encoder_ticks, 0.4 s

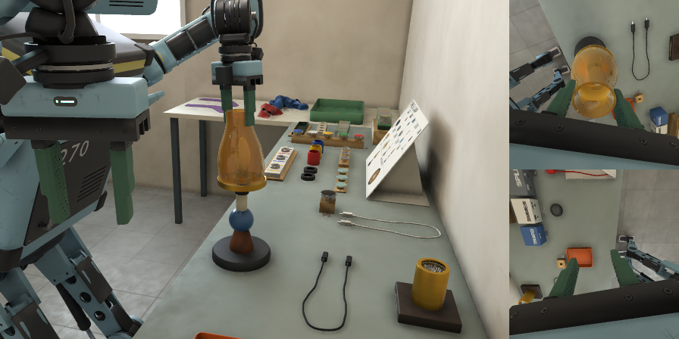R joints 157 72 -111 104 108 -107 109, 419 -424 359, 0 0 -100, -97 -24 0, 51. L joints 149 35 -102 116 116 -82 137, 405 114 333, 7 -4 -100, 86 -51 9, 57. Torso joints 432. Base. Camera 656 -736 529, -23 91 -33, 97 25 2
3839,2863,787,3235,3280,836,3290,51,3740,2443,890,3371,3364,1109,3607,57,432,0,0,2048

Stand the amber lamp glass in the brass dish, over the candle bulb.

3839,2863,787,3235,3280,836,3290,51,3725,2416,884,3333,3379,1091,3591,50,432,0,0,2048
